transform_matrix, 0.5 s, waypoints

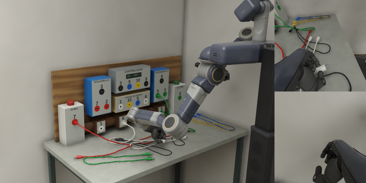R 496 -146 298, 33 -44 -84, 14 -85 50, 13, tips 17 27 106, 17 67 107, 6 43 74, -10 40 66, -21 39 59. L 318 333 32, -39 -29 -87, -60 80 0, 0, tips 18 -37 106, 18 -61 108, 6 -43 66, -9 -40 59, -21 -40 53. Base. Camera -1183 1070 769, 90 -35 -26, -36 -93 1
right matrix: 0.935 0.136 0.328 0.496 0.279 -0.853 -0.442 -0.146 0.220 0.504 -0.835 0.298; gripper: 0.013; thumb: 0.017 0.027 0.106; index: 0.017 0.067 0.107; middle: 0.006 0.043 0.074; ring: -0.010 0.040 0.066; little: -0.021 0.039 0.059
left matrix: -0.699 -0.597 -0.395 0.318 -0.521 0.803 -0.291 0.333 0.490 0.002 -0.872 0.032; gripper: 0.000; thumb: 0.018 -0.037 0.106; index: 0.018 -0.061 0.108; middle: 0.006 -0.043 0.066; ring: -0.009 -0.040 0.059; little: -0.021 -0.040 0.053
base: 0.000 0.000 0.000

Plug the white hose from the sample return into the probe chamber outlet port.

right matrix: 0.935 0.135 0.327 0.497 0.277 -0.855 -0.438 -0.147 0.221 0.500 -0.837 0.298; index: 0.017 0.066 0.107; middle: 0.006 0.044 0.075
left matrix: -0.431 -0.857 -0.283 0.364 -0.786 0.511 -0.349 0.318 0.444 0.071 -0.893 0.103; thumb: 0.019 -0.051 0.097; index: 0.021 -0.045 0.099; middle: 0.006 -0.044 0.062; ring: -0.010 -0.043 0.055; little: -0.021 -0.041 0.051
base: 0.001 0.000 0.000
